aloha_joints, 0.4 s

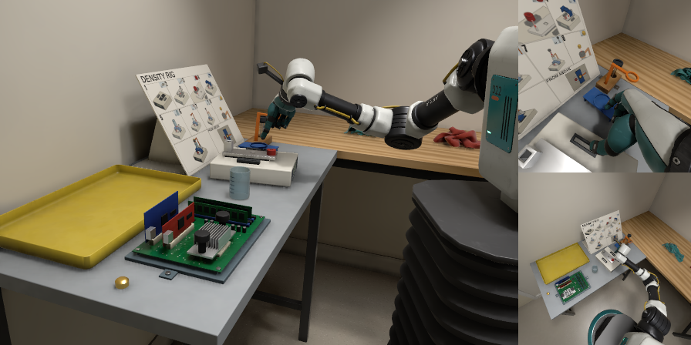R joints 18 55 105 22 -95 103, 486 -556 98, 39 8 -92, 1 -100 -8, 46, tips 15 5 124, 15 89 125, 6 43 74, -10 40 66, -21 39 60. Torso joints 253. Base. Camera 426 658 396, 6 -94 -33, -100 -7 4
[0.315, 0.962, 1.836, 0.376, -1.658, 1.792, 0.48, 0.015, 0.005, 0.124, 0.015, 0.089, 0.125, 0.006, 0.043, 0.074, -0.010, 0.040, 0.066, -0.021, 0.039, 0.060, 0.253, 0.000, 0.000, 0.000]

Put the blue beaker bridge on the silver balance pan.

[0.649, 0.754, 1.420, 0.071, -1.764, 1.572, 0.49, 0.015, 0.005, 0.125, 0.015, 0.090, 0.125, 0.006, 0.044, 0.074, -0.010, 0.040, 0.065, -0.021, 0.039, 0.059, 0.253, 0.000, 0.000, 0.001]
